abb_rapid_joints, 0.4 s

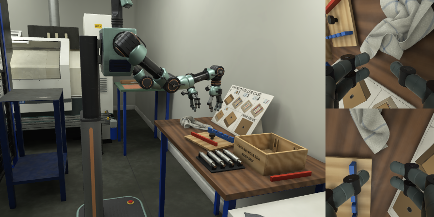R joints 45 -12 61 -9 -104 -15, 630 -134 149, 3 1 -100, 93 36 3, 28, tips 0 -23 145, 12 22 146, -12 22 146. L joints 33 -4 65 40 -95 -83, 587 43 115, 0 -68 -73, 0 73 -68, 28, tips 0 23 145, 12 -22 147, -12 -22 147. Torso joints 825. Base. Camera -130 -1487 525, 29 93 -24, 96 -29 3
T_ROB_R: MoveAbsJ [45.2,-12.4,60.6,-8.9,-104.5,-15.0], vmax, fine, tool0;
T_ROB_R: g_MoveTo 27.8;
T_ROB_R: Set_thumb [0.0,-23.1,145.0];
T_ROB_R: Set_index [11.5,21.8,146.4];
T_ROB_R: Set_middle [-11.5,21.9,146.3];
T_ROB_L: MoveAbsJ [32.9,-3.6,65.0,40.3,-94.7,-83.4], vmax, fine, tool0;
T_ROB_L: g_MoveTo 27.9;
T_ROB_L: Set_thumb [0.0,23.2,145.3];
T_ROB_L: Set_index [11.5,-21.8,146.6];
T_ROB_L: Set_middle [-11.5,-21.8,146.6];
Set_torso [825.3];
Set_base [0.0,0.0,0.0];

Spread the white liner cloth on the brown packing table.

T_ROB_R: MoveAbsJ [44.9,-12.2,61.1,-8.9,-104.7,-15.2], vmax, fine, tool0;
T_ROB_R: g_MoveTo 27.6;
T_ROB_R: Set_index [11.5,21.9,146.4];
T_ROB_R: Set_middle [-11.5,22.0,146.2];
T_ROB_L: MoveAbsJ [32.8,-3.9,65.5,40.0,-94.8,-83.2], vmax, fine, tool0;
T_ROB_L: g_MoveTo 27.5;
T_ROB_L: Set_thumb [0.0,22.9,146.0];
T_ROB_L: Set_index [11.5,-21.8,146.4];
T_ROB_L: Set_middle [-11.5,-21.8,146.4];
Set_base [0.5,2.1,0.1];
